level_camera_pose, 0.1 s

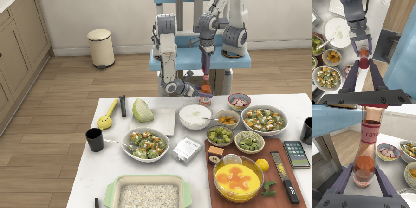R 207 960 1296, 81 48 34, 39 -1 -92, 62. L 194 815 1293, 0 100 -1, -31 1 95, 30. Camera 1035, -4 62 79, 100 6 0
R552740574581548534539499408062 L549704573500600499469501595030

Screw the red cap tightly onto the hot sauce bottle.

R552740574581548534539500408051 L549704574500600500469500595025
